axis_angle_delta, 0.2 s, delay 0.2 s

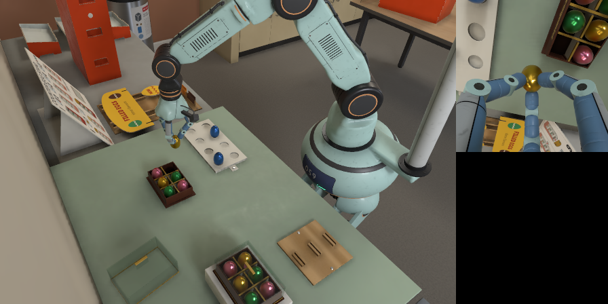R 433 -257 112, 0 -1 -100, 98 -22 1, 17, tips 0 -17 146, 15 8 146, -14 8 146. Base. Camera 759 506 800, -42 -61 -68, -84 55 3

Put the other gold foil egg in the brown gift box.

position: 4.2 3.9 -0.9; rotation: 0.88 -0.23 0.41 0.7; gripper: 0.2; thumb: 0.0 0.7 -0.3; index: -0.9 -0.5 -0.5; middle: 0.9 -0.5 -0.5
